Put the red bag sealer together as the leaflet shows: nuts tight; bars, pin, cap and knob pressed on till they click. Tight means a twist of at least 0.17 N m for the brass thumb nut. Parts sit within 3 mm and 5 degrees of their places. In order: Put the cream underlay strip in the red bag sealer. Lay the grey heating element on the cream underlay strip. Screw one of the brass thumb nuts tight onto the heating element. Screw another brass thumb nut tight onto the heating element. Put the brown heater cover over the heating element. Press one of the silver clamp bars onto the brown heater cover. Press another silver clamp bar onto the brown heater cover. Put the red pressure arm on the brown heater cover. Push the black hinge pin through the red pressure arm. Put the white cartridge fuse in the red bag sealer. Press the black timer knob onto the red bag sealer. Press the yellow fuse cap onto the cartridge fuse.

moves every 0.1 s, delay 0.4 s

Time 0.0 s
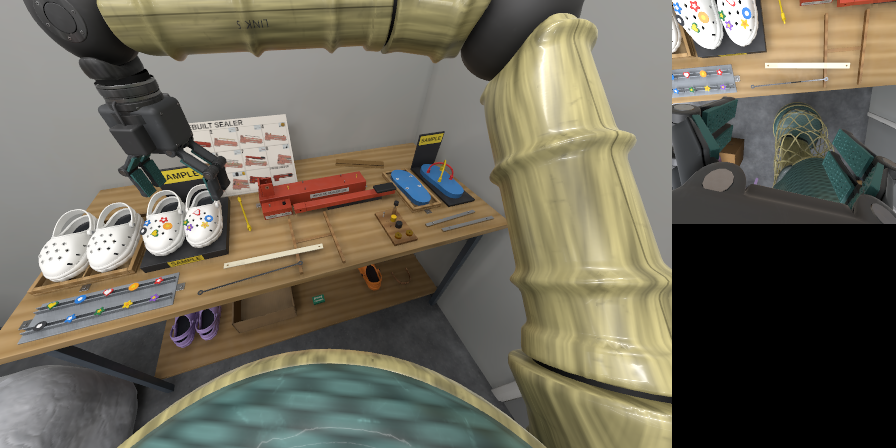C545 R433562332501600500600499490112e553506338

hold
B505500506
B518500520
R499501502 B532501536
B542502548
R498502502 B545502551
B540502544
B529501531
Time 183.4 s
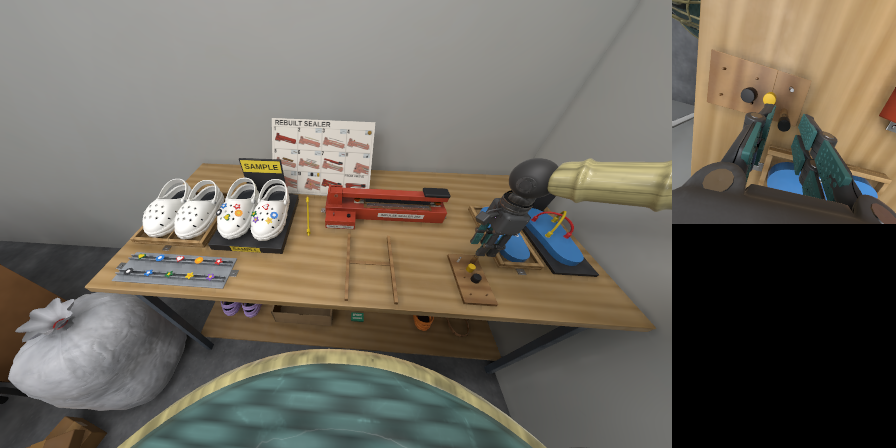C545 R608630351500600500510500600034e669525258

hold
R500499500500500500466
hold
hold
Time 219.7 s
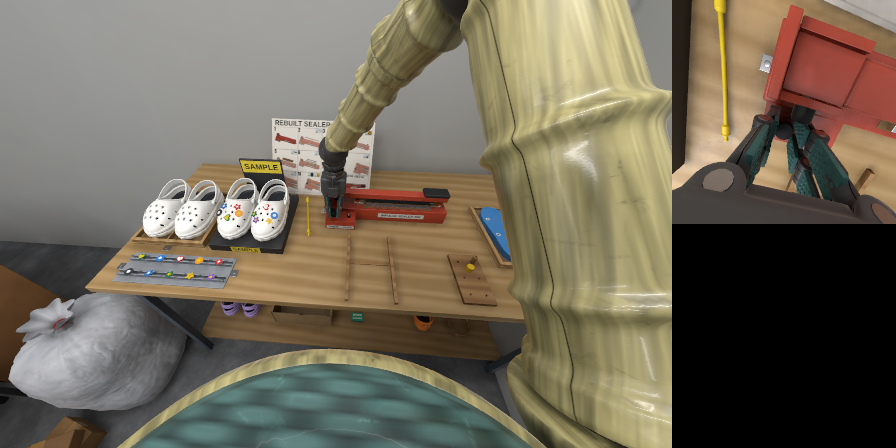C545 R499636401500600499600500491021e536491326

R500503500
R500505500
R500507500
R500510500
R500513500
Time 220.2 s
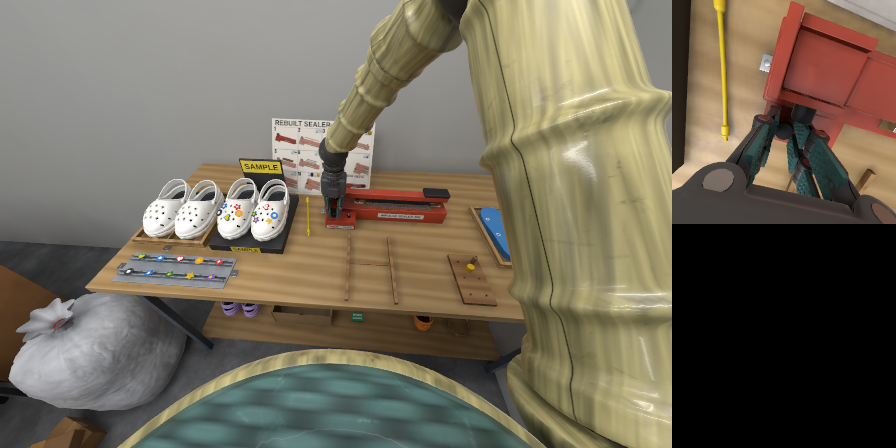C545 R499637401500600500600500491021e536491326

R500514500
hold
R500511500
R500507500
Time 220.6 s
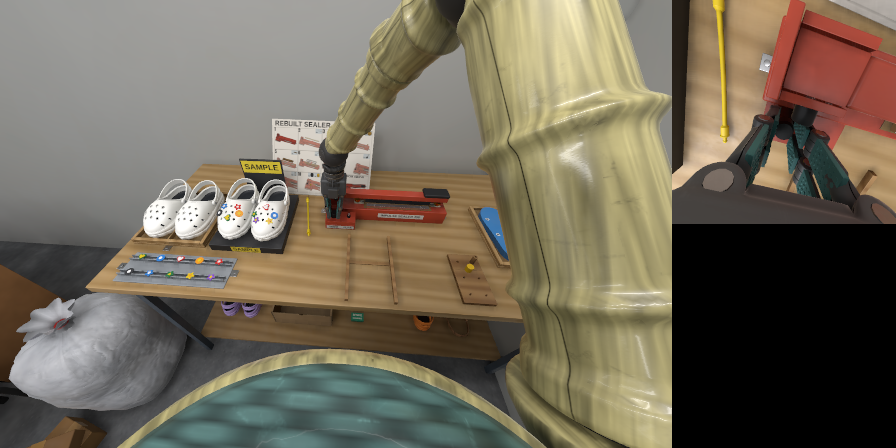C545 R499637401500600500600500491021e536492327

R500504500
R500501500500500500512
hold
hold
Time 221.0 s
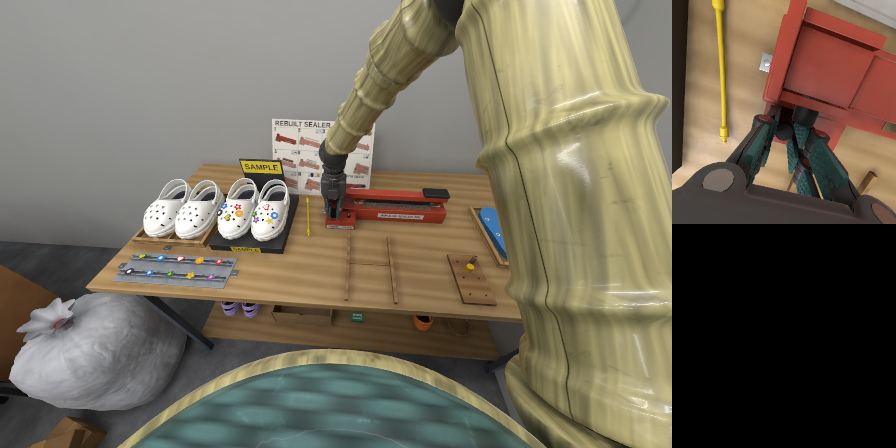C545 R499637401500600500600500491021e536492327

hold
hold
hold
R500497500
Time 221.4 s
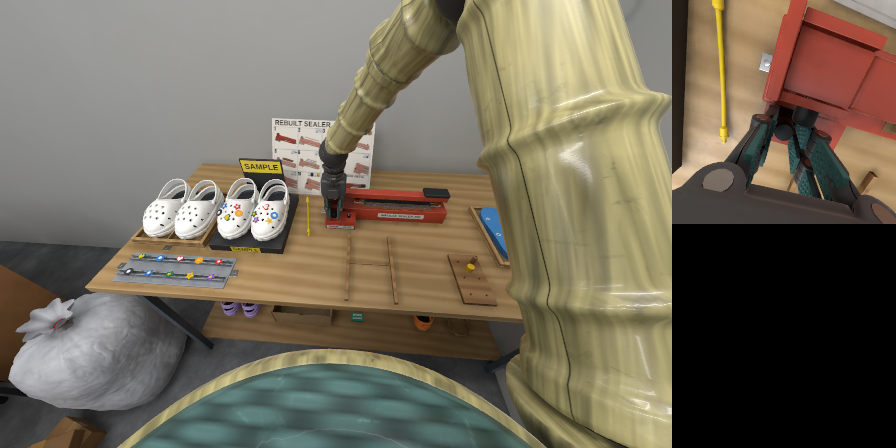C545 R499638401500600500600500491033e536492327

R501493500
R502489498
R505486497
R512485494500498500500
R520486490500496500500
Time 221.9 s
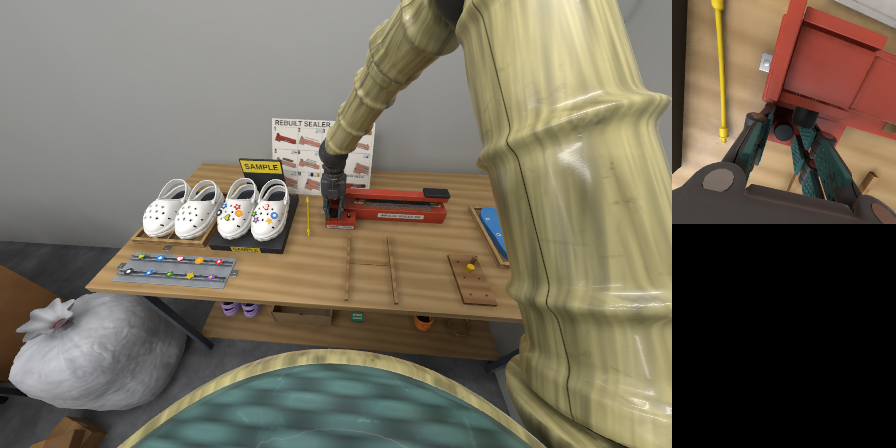C545 R499637401500600500600500491033e536491326

R529491484500495500500
R537494481500494500500
R542498478499493500500
R546500476499492500500
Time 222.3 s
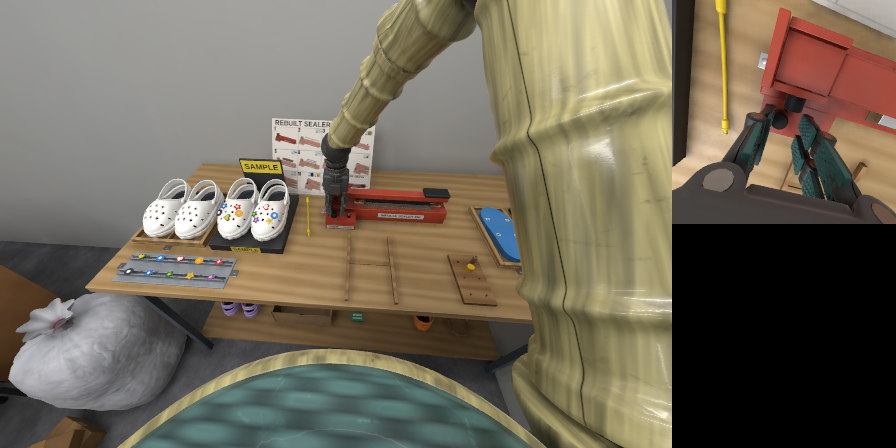C545 R503631399500600500600500493033e541486322

R547501475500492500500e537489487
R547500476500492499500e537490486
R546500476500492499500
R546501476500492499500
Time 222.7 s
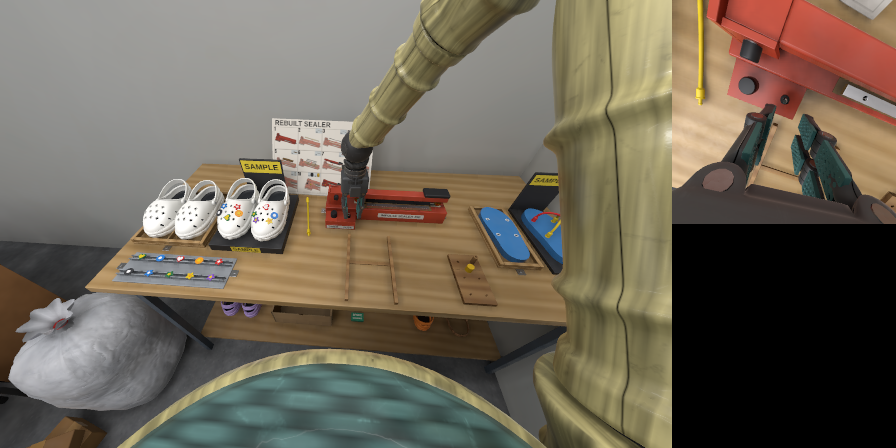C545 R520629390499600500600501503033e555480316

R546501476500493499500
R546501476499493499500
R546500476499492500500
R547501476500492500500
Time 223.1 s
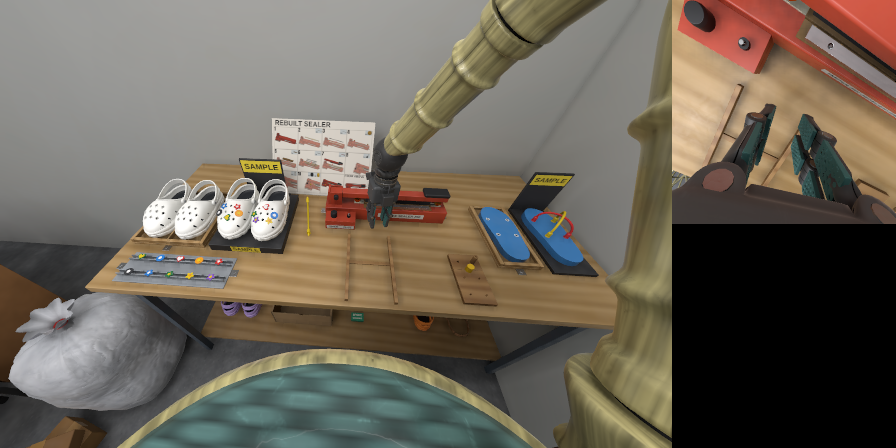C545 R538629380499600500599500514033e567476311

R547501476500492499500e537497479
R546500476500492499500
R546500476500493499500
R546501476499493499500
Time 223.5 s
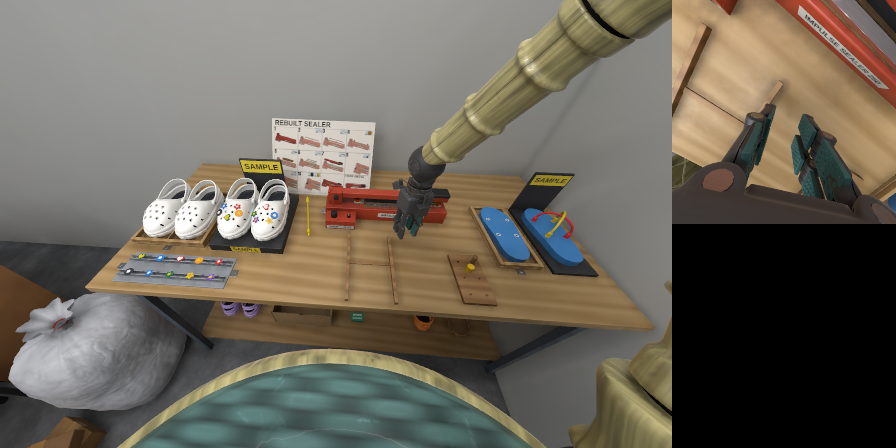C545 R558629369499600500597501525033e583473303

R545501477499492499500
R543502478500493499500
R536504481500494499500
R529507485500495499500
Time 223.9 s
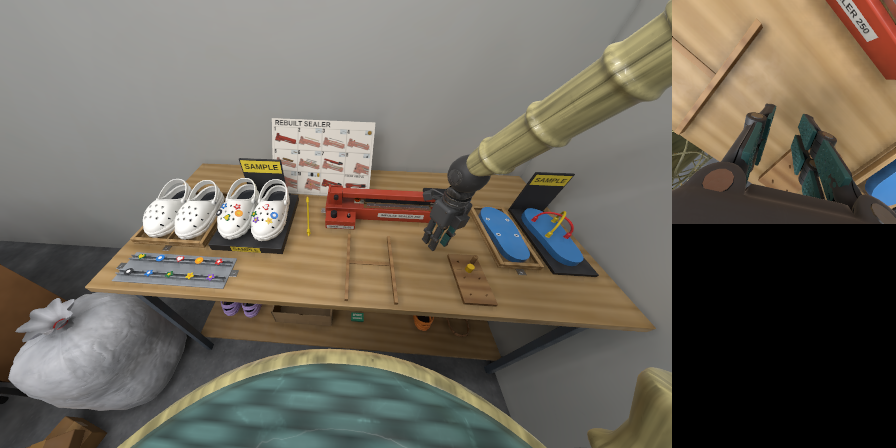C545 R581630356499600500593500538033e603473290

R520508491500497499500
R512508494499498499500e509505499
R505507497e505505503
R501505499500500500500e500502505
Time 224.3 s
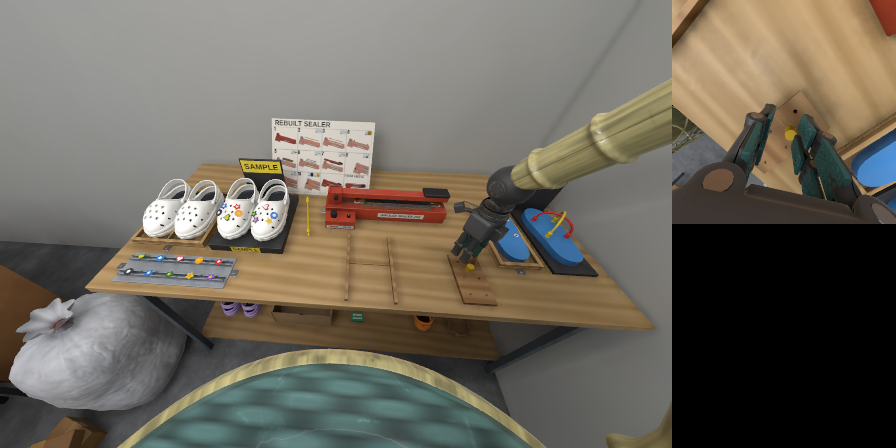C545 R598631347499600500588500548033e615474281

Re498500503
R499500500
hold
hold
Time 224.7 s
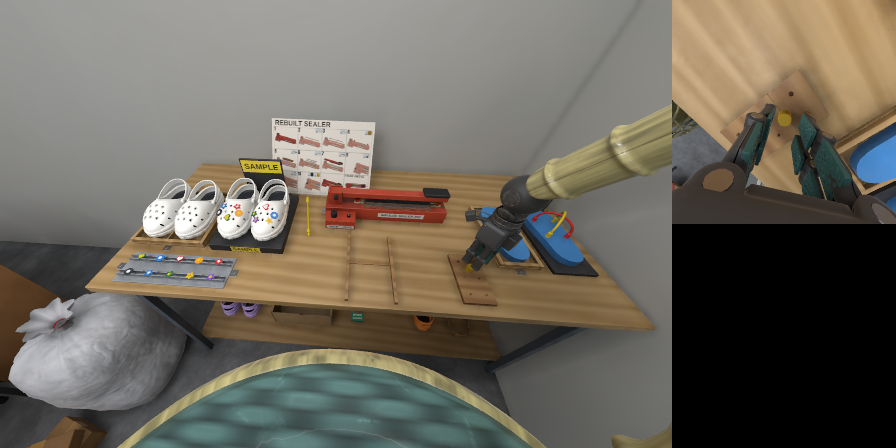C545 R603634344500600500587500550033e618476280

hold
R499502500
R500506500
R500510501
R500513501
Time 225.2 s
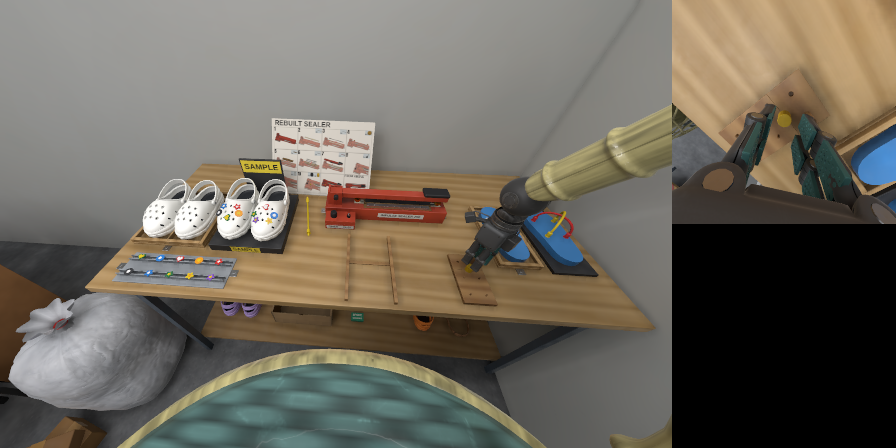C545 R603635344500600500587500550033e617476281

R499513500
R499515499
R499518499499500501497
R500510501
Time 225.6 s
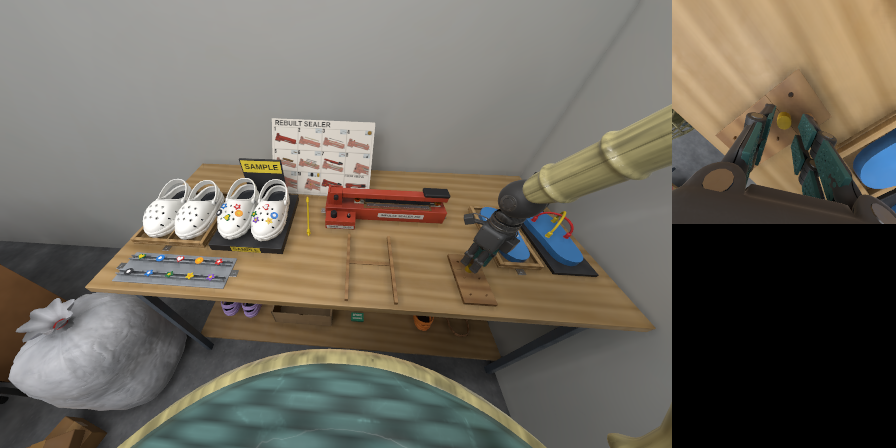C545 R603638344500600500587500550033e616477284

R500501499500500500500
R499501499500500500503
hold
hold
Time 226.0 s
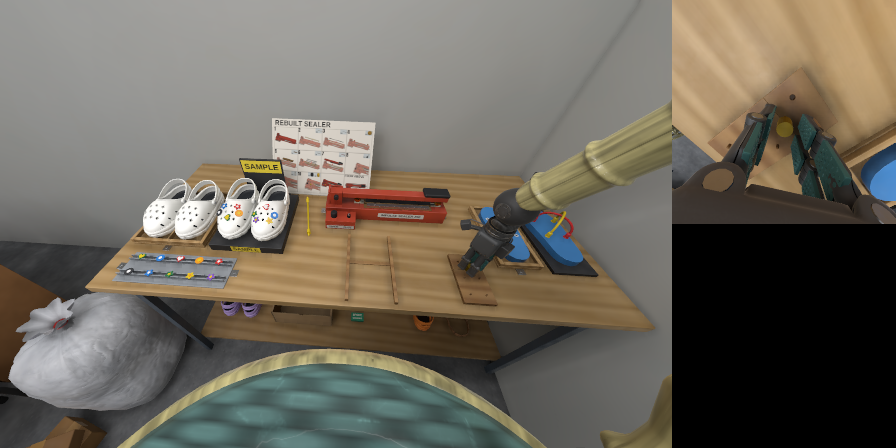C545 R603642344500600501587500550030e615478287

hold
R500500500
hold
hold
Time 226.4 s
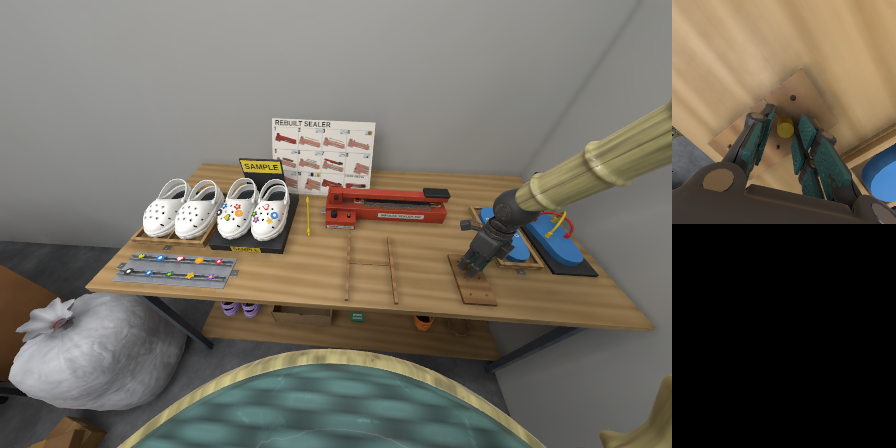C545 R602642344500600501587499550033e615478288

hold
R500500500500500500508
hold
hold
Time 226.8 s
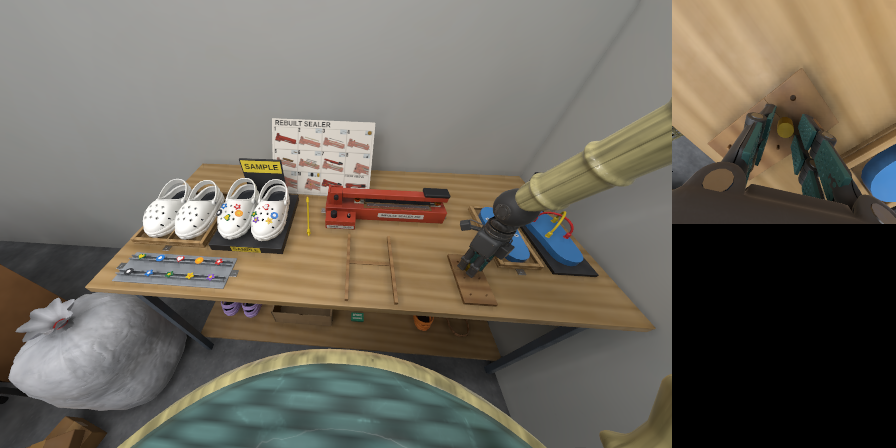C545 R602642344500600501587500550033e615478288

hold
hold
hold
R501497501
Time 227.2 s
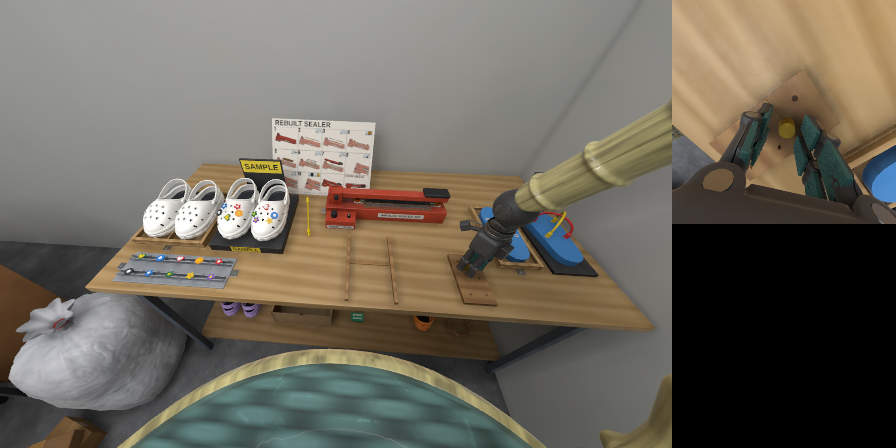C545 R602642344500600501587499550040e615478288

R502494501
R501489500
R500483500
R500479500
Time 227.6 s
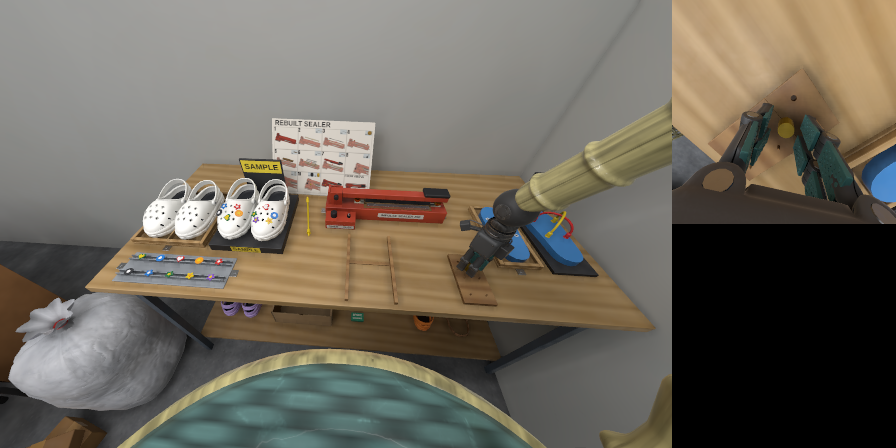C545 R602642344500600501587499550040e615478288

R500477500
R500479500
R499483501
R499488501
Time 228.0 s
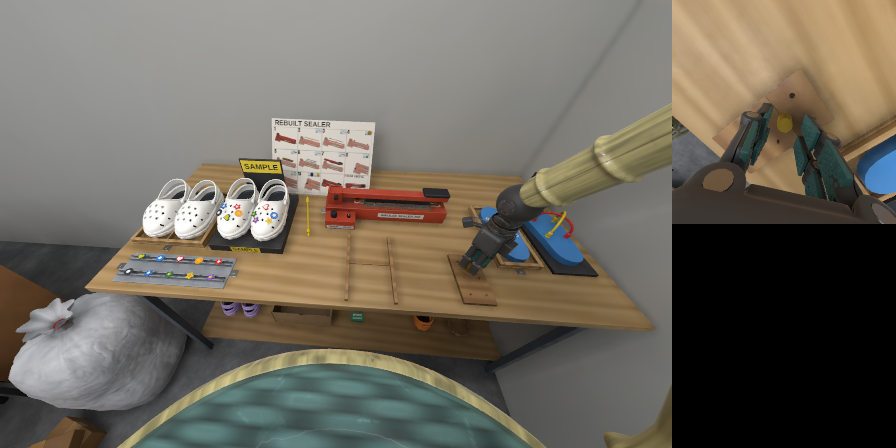C545 R603637344500600501587500550041e616475282

R500492500
hold
hold
R499500500
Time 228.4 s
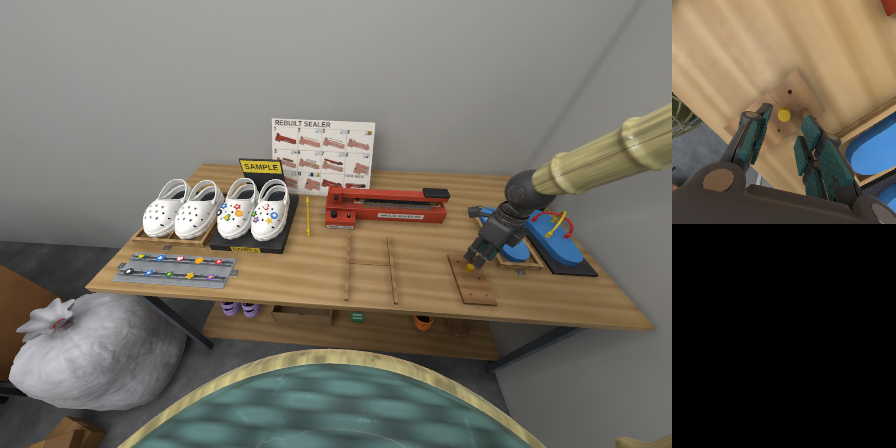C545 R603629344500600501587499550041e617473276

hold
hold
hold
R500504500500500500497
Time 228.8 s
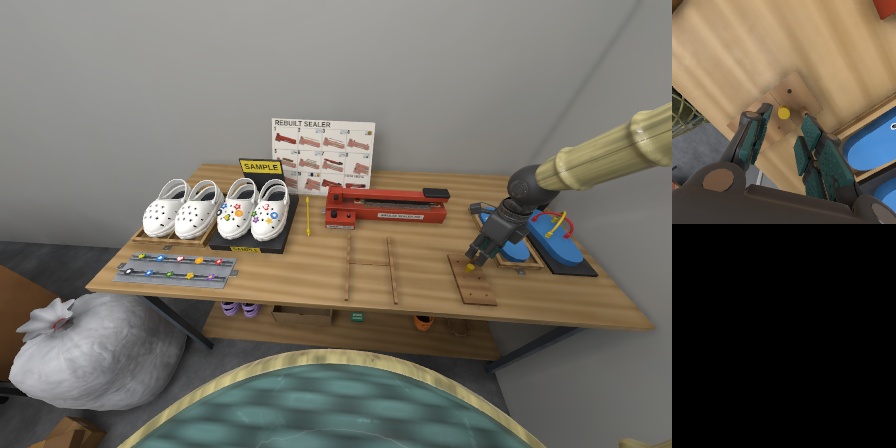C545 R603627344500600501587500550041e617472274

R500508500
R499514501500500500495
R499519500500500500494e500509517
R499521500
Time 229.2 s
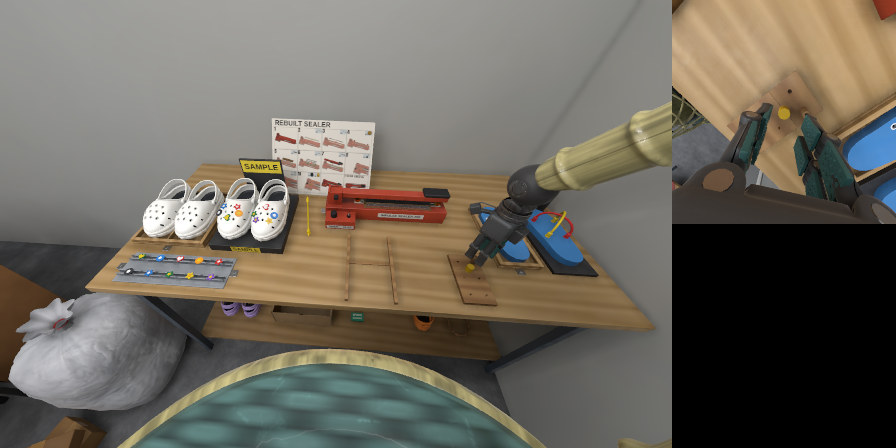C545 R603627344500600501587500550041e617472274

R500520500
R500518500
R499515500
R499513500
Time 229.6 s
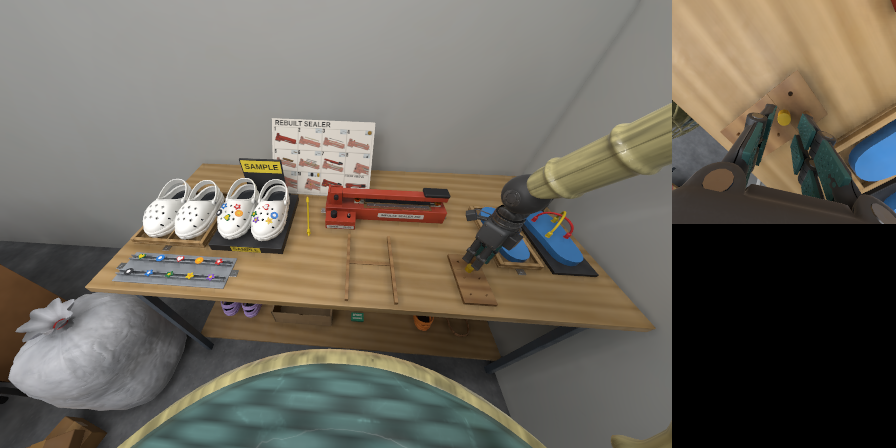C545 R603636344500600500587500550032e616476282

R500508500
hold
R501503500499500500469
hold
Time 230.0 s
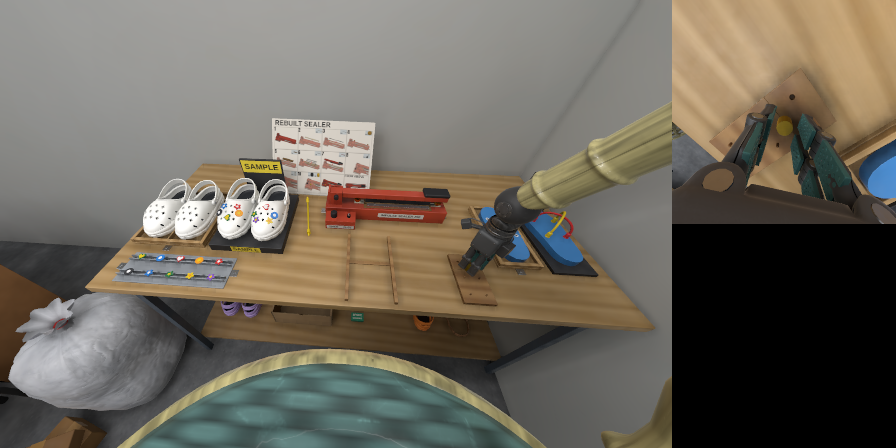C545 R602642344500600501587500550031e615478288

hold
hold
hold
hold
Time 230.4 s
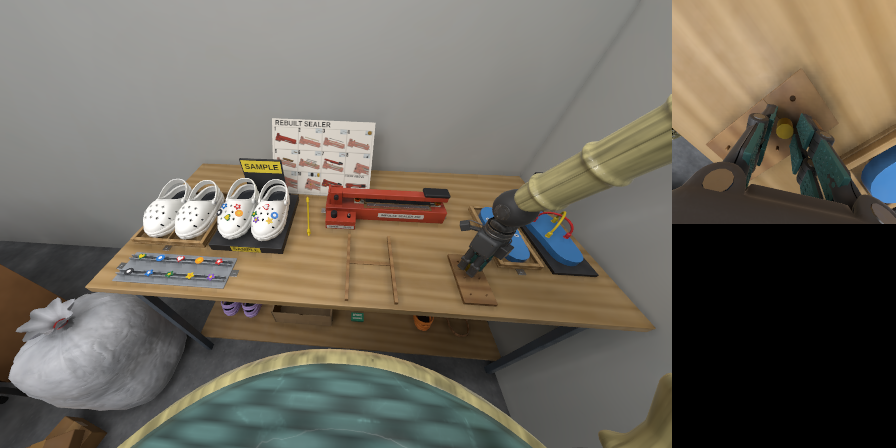C545 R603643344500600500587500550018e615479289

R499497500
R499493500
R499488500
R498484500
R493481503500502500500
